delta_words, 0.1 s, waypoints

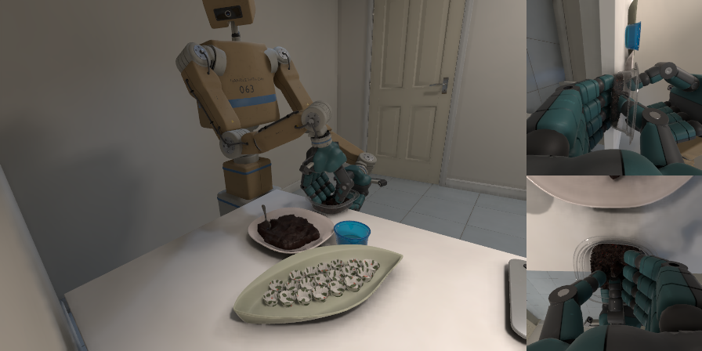R 194 357 792, 18 98 11, -69 5 72, 31, tips 0 -29 181, 43 28 183, 14 28 183, -14 28 183, -43 28 183. L 227 397 826, -61 21 -76, -13 -98 -16, 0, tips 0 12 180, 43 -11 184, 14 -11 184, -14 -11 184, -43 -11 184. Camera 403, -3 33 94, 100 8 0

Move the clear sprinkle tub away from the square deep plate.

R left 1 up 20 cw 1 open 1t500500500i500505500m500498500r500498500l500499500 L right 2 near 1 ccw 1 open 1t500488495i500505498m500505498r500505498l500505498
